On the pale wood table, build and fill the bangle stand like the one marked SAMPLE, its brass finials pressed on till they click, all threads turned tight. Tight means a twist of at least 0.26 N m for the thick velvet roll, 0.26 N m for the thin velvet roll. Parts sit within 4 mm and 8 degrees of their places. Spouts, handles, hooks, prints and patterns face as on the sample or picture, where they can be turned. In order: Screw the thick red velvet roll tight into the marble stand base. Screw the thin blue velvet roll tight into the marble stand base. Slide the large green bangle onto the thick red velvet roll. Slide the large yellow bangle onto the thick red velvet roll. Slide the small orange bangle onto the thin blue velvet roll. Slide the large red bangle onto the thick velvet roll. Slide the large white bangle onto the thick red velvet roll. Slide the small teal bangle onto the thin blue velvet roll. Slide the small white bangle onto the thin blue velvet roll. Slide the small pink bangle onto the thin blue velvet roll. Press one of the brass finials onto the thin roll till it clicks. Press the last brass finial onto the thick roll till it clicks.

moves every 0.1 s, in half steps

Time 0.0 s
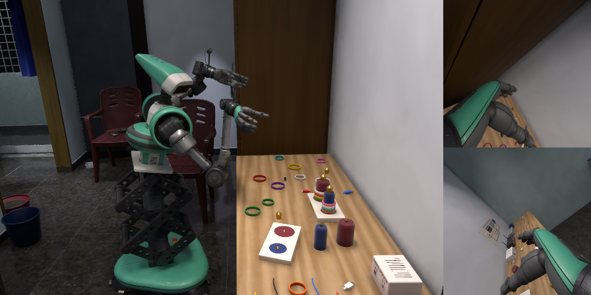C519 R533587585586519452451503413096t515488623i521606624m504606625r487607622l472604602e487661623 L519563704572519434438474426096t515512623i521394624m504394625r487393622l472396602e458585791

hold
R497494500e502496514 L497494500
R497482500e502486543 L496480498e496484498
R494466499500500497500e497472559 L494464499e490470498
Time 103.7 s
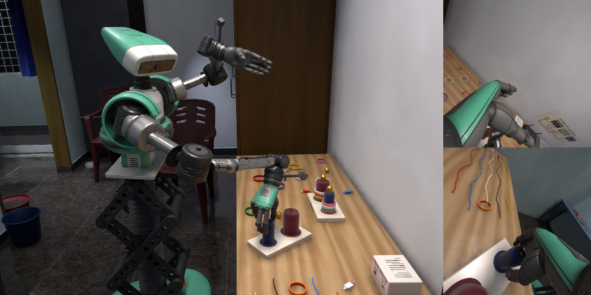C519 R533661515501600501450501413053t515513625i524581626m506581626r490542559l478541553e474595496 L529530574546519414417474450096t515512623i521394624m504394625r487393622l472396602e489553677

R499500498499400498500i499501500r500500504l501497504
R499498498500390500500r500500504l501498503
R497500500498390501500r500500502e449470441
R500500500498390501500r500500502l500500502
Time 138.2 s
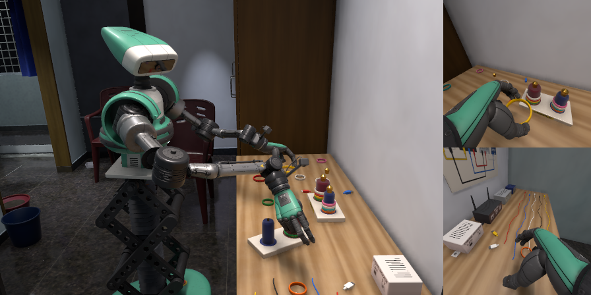C519 R558647483550587494488500401079t515500625i524594626m506594625r490540566l479539560e460591480 L562642592540582459423507437059t516489624i524418625m506413626r490459560l479460555e477620668

L473498402500510500500t500491499m500506499e513504440
L476502416500508500500i500502500m500507499r500499498l500499499e510504447
L481506430500508500500t499492500l500499498e507504455
L486506449t499495500i499500500m500507499e503502466
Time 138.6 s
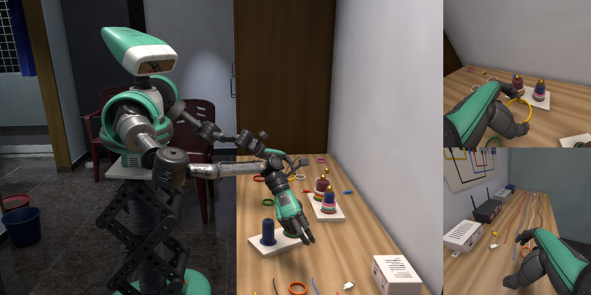C519 R558647483550587494488500401079t515500625i524594626m506594625r490540566l479539560e460591480 L558643575538582457419507442058t516488624i524419625m506412626r490458559l478459553e479621657

L490506466499504498500t499496500i500499500m500506499l501500500
L494502484t499497500i500498500r500501501l500501501
Lm500505500r500501502l500501502
Lt500495500
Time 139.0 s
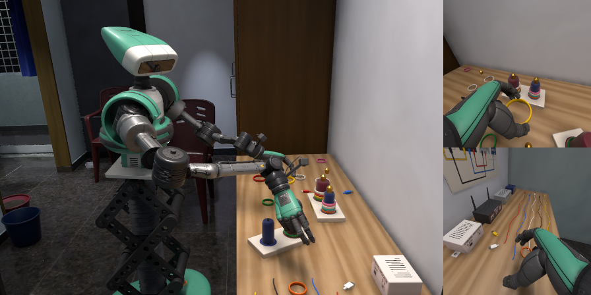C519 R558647483550587494488500401079t515500625i524594626m506594625r490540566l479539560e460591480 L557643572538582456418507443060t516490625i524418625m506413625r490459560l478460554e479621654

Lt500490499i500502500m500506499
Lt500487499i500504500m500508499r500499498l500499498
Ll501499498 B500494500
Lt500491499i500501500m500508499r500499497l501499498 B500484500
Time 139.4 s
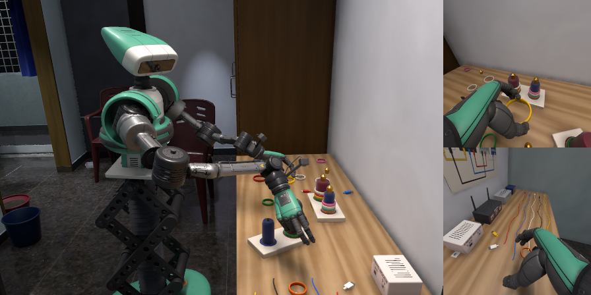C519 R558647482550587494488500401079t515500625i524594626m506594625r490540566l479539560e460591480 L557643572538581456418507443056t516488624i524421625m506412625r490458559l479459553e479621653

Lt500494500i500498500m500507499l500499499 B500472500
Lt500496500 B500462500
Lt500497500i500497500m500506499r500501501l500501501 B500454500
Lm500505500r500501503l501501502 B500449501
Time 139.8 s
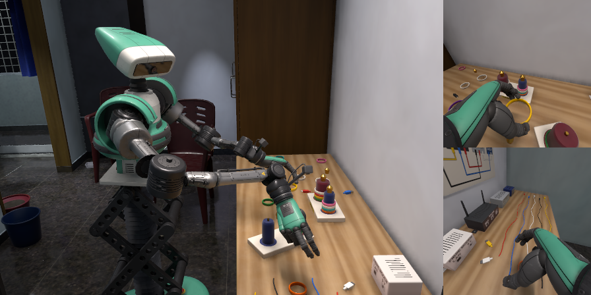C519 R557647465550587494488500401079t515500625i524594626m506594625r490540566l479539560e459591465 L556643554538582456418507443059t516489625i524418625m506413625r490458558l478459553e478621638

Lt499496500l501501503 B501448501
Lt499493500i500501500m500506500 B501450500
Lt500491499i500502500m500507499r499500500l500500499 B500455500
Lt500489499i500503500r499499498 B500462500
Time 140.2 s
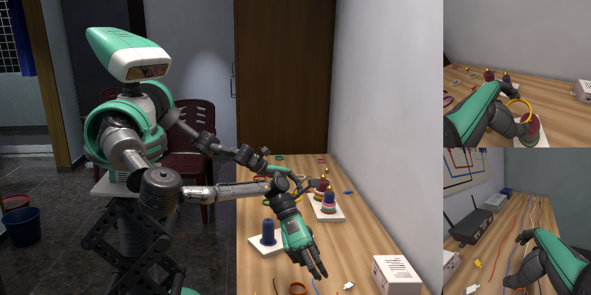C519 R557647444550587494488500401079t515500625i524594626m506594625r490540566l479539560e458591444 L556643533538582457418507443058t516489625i524419625m506413626r490459560l479460554e477621617

B500472500
Lt500493500i500501500r500499497l500499498 B500483500
Lt499496500i500498500m500507499r500500499
L499500508498500501500t499497500i500497500m501506499l501500500
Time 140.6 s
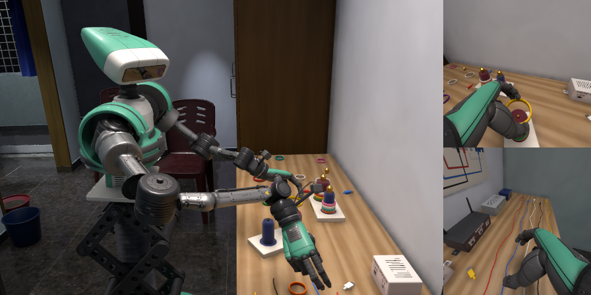C519 R556647438550587494488500401079t515500625i524594626m506594625r490540566l479539560e458591435 L555643527538582457418507443058t516489625i524420625m506413625r490458558l478459552e477621609

Lt499497500r500501502l501501502
Lm500505500r500501503l501501503
Lt500492500i500501500m500506500
Lt501488499i500503500m500507500r500499499l500500499
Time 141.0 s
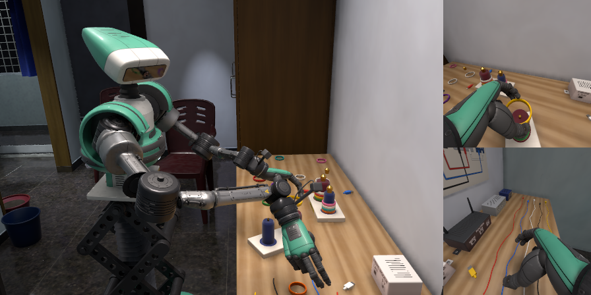C519 R556647439550587494488500401079t515500625i524594626m506594625r490540566l479539560e458591436 L555643528537582456418507443059t516489625i524418625m506413625r490459561l479460555e477621610

Lt501487499i500504500m500508499
Lt500489499i500502500r500499497
Lt499493499i500499500m500508499r500499497l500499498
Lt499495500i500498500m500507499r500499498
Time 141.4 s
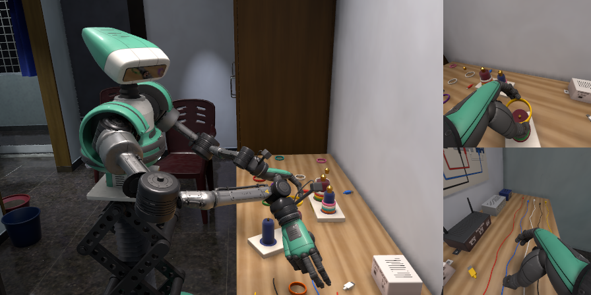C519 R557647439550587494488500401079t515500625i524594626m506594625r490540566l479539560e458591436 L555643528537582456418507443057t516488625i524420625m506412626r490457557l478459552e477621609

Lt499496500m500506499r500500501l501500500
L500508497t499497500i500498500r500501502l501501502
L500518497t500496500r500501503l501501503
L500522497t500493500
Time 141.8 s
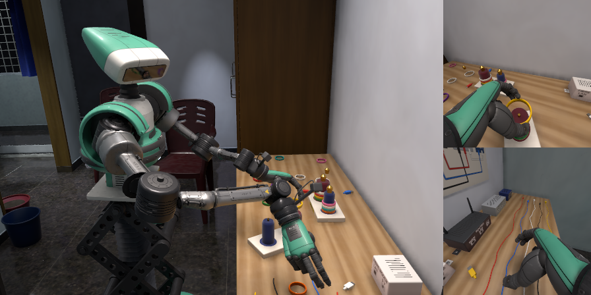C519 R556647439550587494488500401079t515500625i524594626m506594625r490540566l479539560e458591436 L555646527537582456418507443059t516490625i524418625m506413625r490458560l479460554e477622609

L502520499t500490499i500501500m500506499
L500514500t500488499i500503500m500507499r500500498l500499498
Lm500508499
L500500500t500492499i500501500r500499497
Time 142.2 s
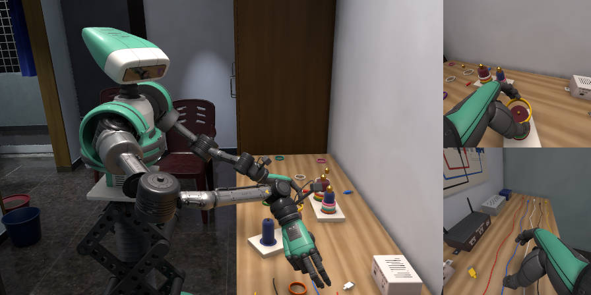C519 R556647439550587494488500401079t515500625i524594626m506594625r490540566l479539560e458591436 L556648527537582456418507443057t516488624i524420625m506412625r490458558l478459552e476623609

Lt500495500i500499500m500507500
Lt500497500i500497500m500506500r499500500
L500504500t499497500r500501502l500501502
L500514500m500505500r500501503
L500526500t500494499m500505499r500501503l501501503
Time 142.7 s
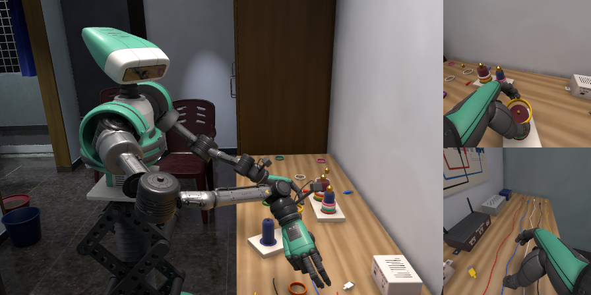C519 R556647439550587494488500401079t515500625i524594626m506594625r490540566l479539560e458591436 L556650527537582456418507443059t516489625i524418625m506413626r490459560l478460554e476623609

L500534500t500490499i500502500m500507499r500500501l501500501
L501542502t500489499i500503500r500499498l500499498
L500550500t500492500i500502500l500499498e493508498
L500554500t500494500i500499500m500507499l500499498e493506498
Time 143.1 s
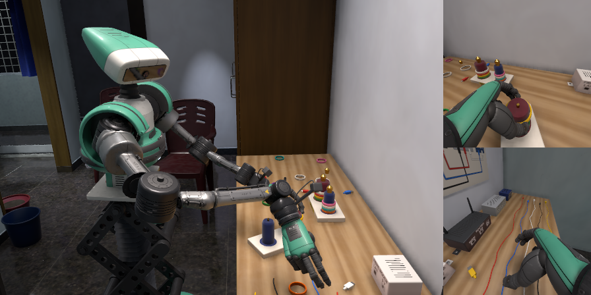C519 R556647439550587494488500401079t515500625i524594626m506594625r490540566l479539560e458591436 L556660527538582456418507443058t516488624i524418625m506412625r490458558l478459553e474625608

L498552501t500496500m500506500
L497544500i499501500r500500501l500500501
L497536500t500494500i499502500r500501501
L499526498t500492500i499503500m500507499
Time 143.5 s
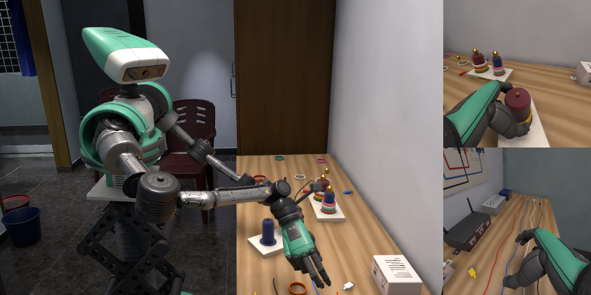C519 R556647439550587494488500401079t515500625i524594626m506594625r490540566l479539560e458591436 L556669527537582456418507443059t517489625i524417625m506413626r490458559l478459554e472626607

L500518500t500490500i500504500r500500499l501500499
L498510501t500490499i500505500m500508499r500499498
Ll500499498
Li499504500r500499498
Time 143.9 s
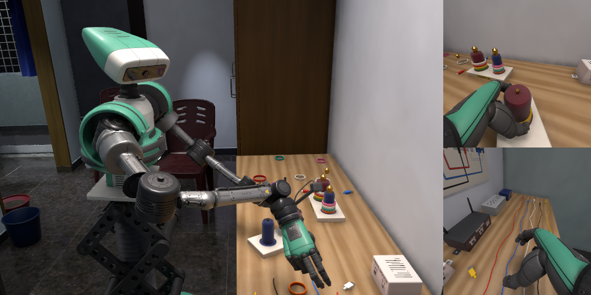C519 R557647439550587494488500401079t515500625i524594626m506594625r490540566l479539560e458591436 L556671527537582456418507443058t517488625i524419626m506412626r490458558l478459552e471627606

Lt499493500i499502500m500508499
Rm501499500 Lt499495500i499501500m500507499
Rt500504500i500496500m501495500 Lt500498500i500501500m500503500
Lt500499500i501500500m500499500r500500501
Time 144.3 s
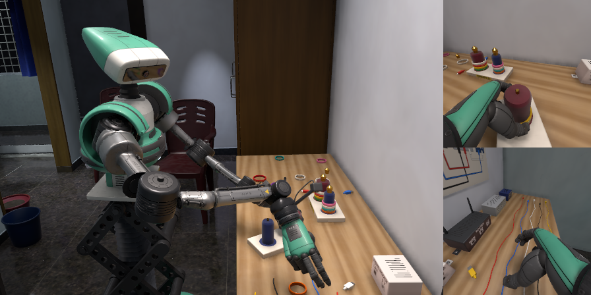C519 R557647439550587494488500401075t515502625i523592626m507592625r490540566l479539560e458591436 L556671527537582456418507443059t517489625i524418626m506412626r490457557l478458552e471627606

Ri500496500m500495500 Lt500501500i500499500
Rt500503500i500497500 Lt500501500i500498500m500498500
Rt500502500i500499500 Lt500502500i500498500m500498500
Rt500499500 Lt500504500i500496500m500496500
Rt500499500m500499500 Lt499510500i500490500m500491500r500500502l500500502
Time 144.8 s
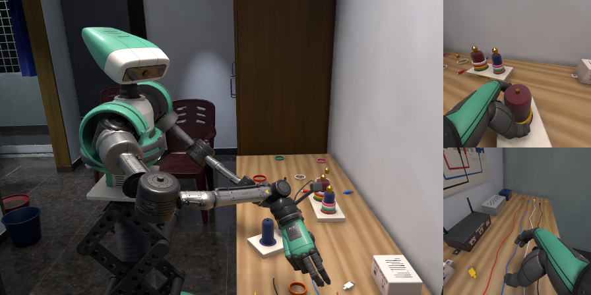C519 R556647439550587494488500401069t515504625i523589626m507588625r490540566l479539560e458591436 L556671527537582456418507443066t517492625i524414626m506408626r490457558l478458552e471627606

Rt500504500i500497500m500497500r500500499l500500499 Lt499510500i500490500m500493500r500503504l501502505
Rt500510500i500495500m500495500r500500497l500500497 Lm500497500r500503504l500501503
Rt500499500i501500500m499500500r500500499l500500499 Lm500502500r500501503l501503504
Rt500498500i500501500m500502500r500500501l500500501 Lr500500502l501502503
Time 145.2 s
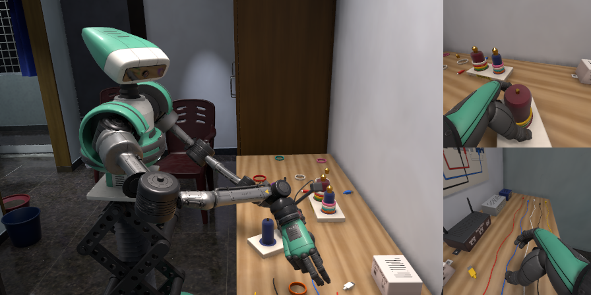C519 R556647439550587494488500401063t515508625i524586626m506585625r490540564l479539558e458591436 L556671527537582456418507443082t515501625i524405626m506404626r490460562l478461556e471627606

Lr500500502
L497490505r500500502l500500502
L490478513r500500502
L482462525r500500502
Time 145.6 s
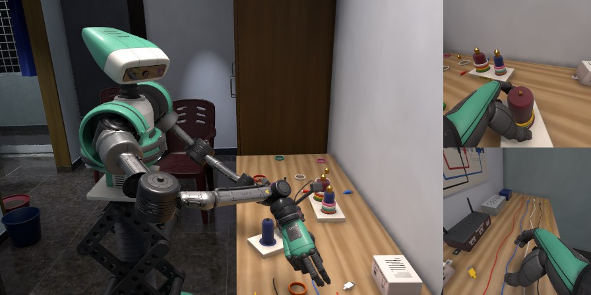C519 R557647439550587494488500401066t515506625i523587626m506587625r490540566l479539559e458591436 L555668529538582456418507443081t515501625i524405626m506405626r490460565l479461559e471627608

L474450535e498496551
L470444548500498500500
L469446560500494500500
R492504506500498500500 L468456574501488502500
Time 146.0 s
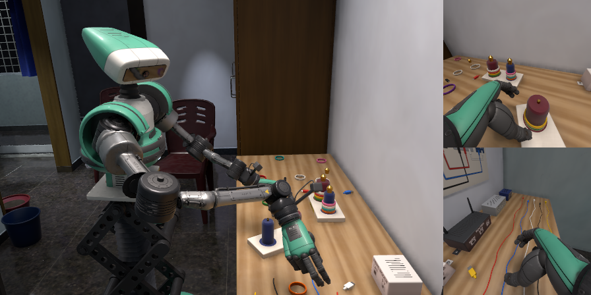C519 R556647439550587494488500401066t515506625i523587626m506587625r490540566l479539559e458591436 L548656540539582457420507440081t515501625i524405626m506405626r490460565l479461559e470627620

R483510517499492498500 L466464588501486502500e477494569
R467520530496486498500 L467472598501484502500e472490576
R456528542496480498500 L469478604501482502500e468490574
R447538552495472497500 L472482604501482502500e464488572
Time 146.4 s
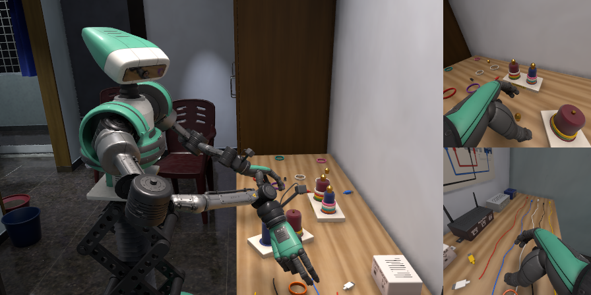C519 R549652446551586498500497400066t515506625i523587626m506587625r490540566l479539559e454591433 L542651561543582463428507431081t515501625i524405626m506405626r490460565l479461559e464625634

R442544556493466495500 L472486604501480502500e461484572
R445544553495468497500 L473488606500480500500e460478570
R454542548496474498500 L473492606501480502500e458474569
R468536537497482497500 L475496607501478502500e457468564
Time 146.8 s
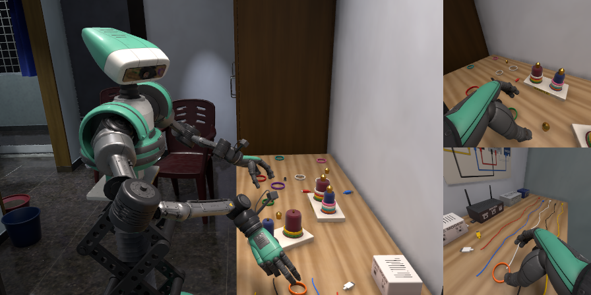C519 R539661457553585505521493402066t515506625i523587626m506587625r490540566l479539559e447593430 L536649583548583469438507422081t515501625i524405626m506405626r490460565l479461559e455621649

R484528524497488497500 L478496607501478502500e456462563
R493516514499492498500 L479500606501478502500e456456560
L478500604501478502500
R500500500 L478502604501480502500
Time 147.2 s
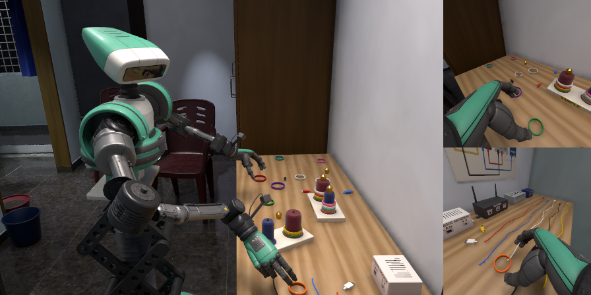C519 R538664459554584507525492404066t515506625i523587626m506587625r490540566l479539559e446594430 L531648606551583478451507413081t515501625i524405626m506405626r490460565l479461559e446612662

L479504606501480502500
L482508606501480502500
L485510607501480502500
L488514607501480502500
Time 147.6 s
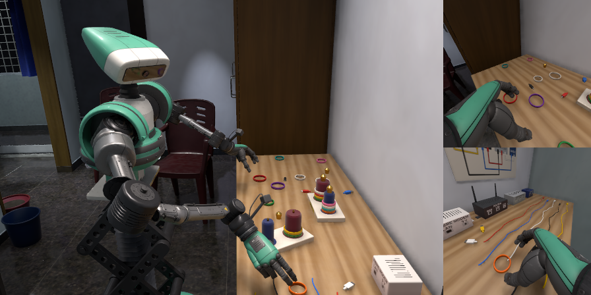C519 R538664459554584507525492404066t515506625i523587626m506587625r490540566l479539559e446594430 L528650629553583485464507407081t515501625i524405626m506405626r490460565l479461559e437598672

L489518606501480502500
L492524603501482502500
L497530599501482502500
L505536584501484502500
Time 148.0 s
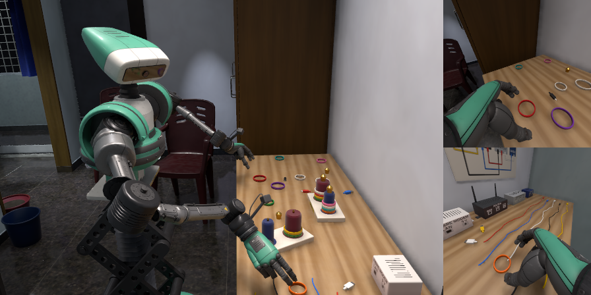C519 R538664459554584507525492404066t515506625i523587626m506587625r490540566l479539559e446594430 L527656650554584493476507403081t515501625i524405626m506405626r490460565l479461559e433585676

L513542565500488500500
L516540538500492500500
L515530518501494502500e509530492
L509518505
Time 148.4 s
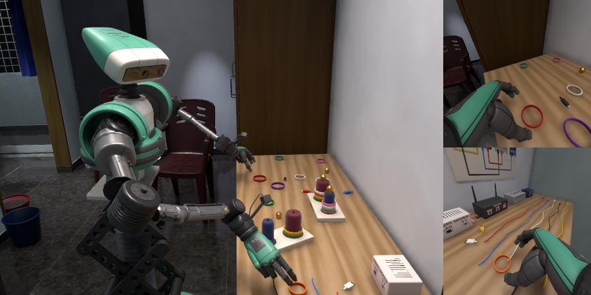C519 R538664459554584507525492404066t515506625i523587626m506587625r490540566l479539559e446594430 L530664658554584496482507402081t515501625i524405626m506405626r490460565l479461559e433589675

hold
hold
hold
hold
R504508502
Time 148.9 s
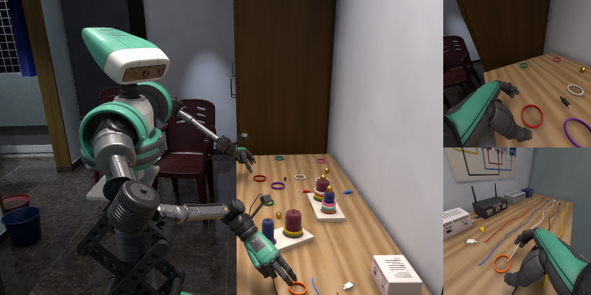C519 R538664459554584507525492404066t515506625i523587626m506587625r490540566l479539559e446594430 L530664658554584496482507402081t515501625i524405626m506405626r490460565l479461559e434590675

R510516502
R515526503
R519532505
R524538504500502500500
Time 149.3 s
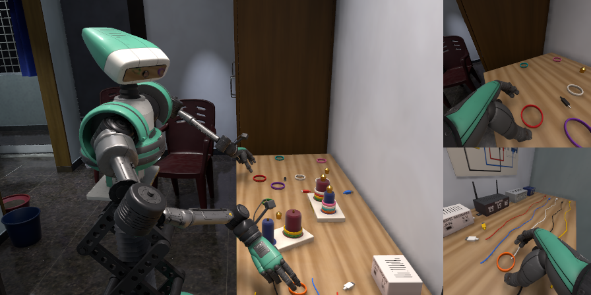C519 R541670460554584507525492404066t515506625i523587626m506587625r490540566l479539559e448597432 L530664658554584496482507402081t515501625i524405626m506405626r490460565l479461559e434590675

R527540504
R524538504
R518532503
R514522501
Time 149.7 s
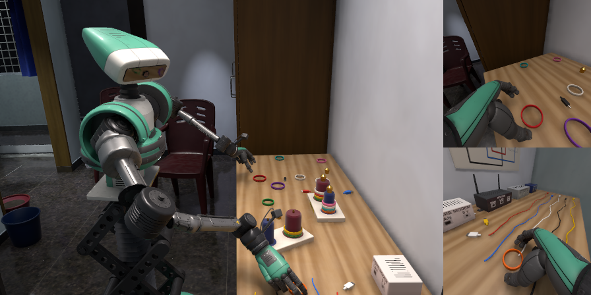C519 R546678461554584507524492403066t515506625i523587626m506587625r490540566l479539559e453602437 L530664658554584496482507402081t515501625i524405626m506405626r490460565l479461559e434590675

R511514501
hold
L502500499
hold
